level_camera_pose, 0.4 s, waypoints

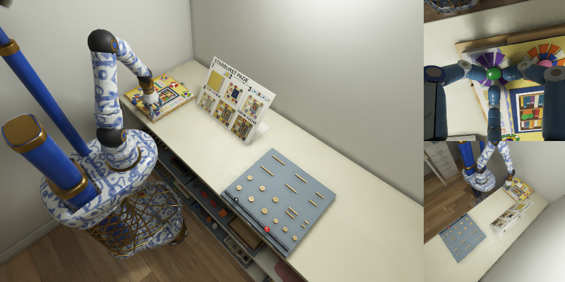R -330 953 958, 0 100 0, -6 0 100, 25, tips 0 -20 132, 18 11 133, -18 10 133. Base. Camera 983, 0 79 62, 100 0 0
R418738489500600500494500600025t500500500i500500500m500500500 B500500500

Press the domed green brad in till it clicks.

R418739489500600501494499600010t500506500i493496500m508496500
